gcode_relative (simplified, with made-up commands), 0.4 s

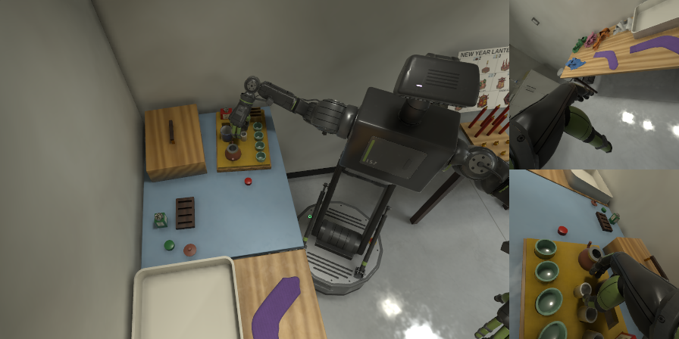R -38 -586 92, 1 1 -100, 98 -18 1, 41, tips 15 18 124, 24 74 126, 6 75 125, -10 41 63, -21 39 56. L 433 338 345, 0 1 -100, -96 29 1, 96, tips 15 12 123, 21 -106 124, 4 -106 125, -13 -107 122, -28 -104 102. Base. Camera 800 -146 1236, -50 -22 -84, -41 91 0

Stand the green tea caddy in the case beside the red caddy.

T1 G91 G1 X87.0 Y-23.4 Z36.1 A-0.1 B0.0 C-6.0 S41.2
T1 M100 (ring) 0.1 0.1 1.0
T1 M100 (little) -0.3 -0.2 0.9
T2 G91 G1 X0.1 Y0.0 Z0.0
